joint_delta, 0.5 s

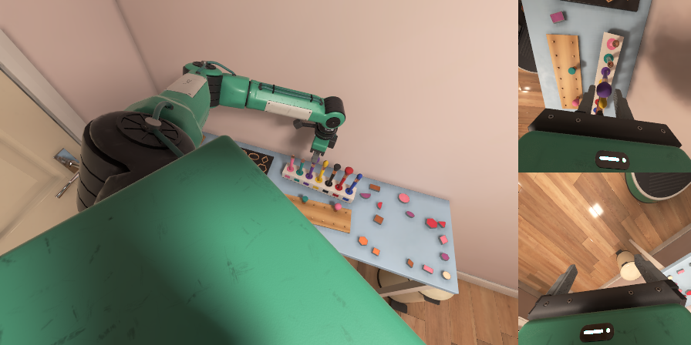R joints -35 103 -5 107 90 -49 21, 409 -560 254, 0 0 -100, 0 100 0, 110. L joints 54 51 -76 93 66 -78 -20, 576 324 195, 0 1 -100, 88 48 1, 35. Torso joints 865. Base. Head 52 57. Camera 99 54 862, 33 43 -84, 79 -62 0

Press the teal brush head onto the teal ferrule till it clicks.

R500501500500501499500500 L479502490578473493648500 B500500500
